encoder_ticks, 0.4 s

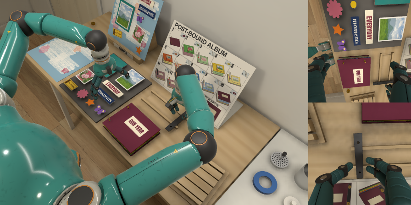R joints 115 50 -83 76 98 -83 -36, 602 -131 62, 1 1 -100, 6 100 1, 30, tips 0 -24 145, 12 23 146, -12 23 146. L joints 121 68 -77 114 -77 85 62, 467 129 150, 7 -6 -100, 98 -19 8, 126, tips 0 81 142, 12 -79 144, -12 -79 143. Torso joints 387. Base. Camera 46 -483 963, 46 41 -79, 67 -74 1
3353,2620,1098,2916,3163,1099,1642,30,0,-24,145,12,23,146,-12,23,146,3430,2824,1170,3347,1175,3019,2752,126,0,81,142,12,-79,144,-12,-79,143,387,0,0,2048

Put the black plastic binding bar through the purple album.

3345,2618,1097,2917,3156,1107,1642,30,0,-24,145,12,23,146,-12,23,146,3412,2971,1174,3332,1167,2988,2518,126,0,78,144,12,-75,145,-12,-76,145,387,0,0,2048
